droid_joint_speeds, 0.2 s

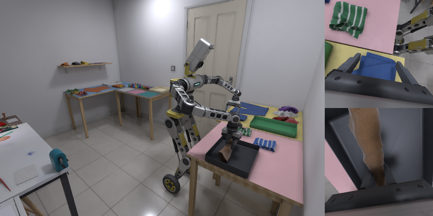R joints 75 42 -91 80 -100 78 -47, 509 -242 823, 1 0 -100, 100 -6 1, 27. L joints 11 83 -32 109 110 -62 -79, 335 310 850, 1 -55 -84, -100 -2 0, 100. Torso joints 402. Base. Camera 762 -1213 1429, -61 71 -34, 76 65 -2

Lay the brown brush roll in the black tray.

[-0.10, 0.14, -0.04, 0.27, -0.09, -0.10, 0.15, 0.80, 0.00, 0.00, 0.00, 0.00, 0.00, 0.00, 0.00, 0.09, 0.000, 0.000, 0.000, 0.00]
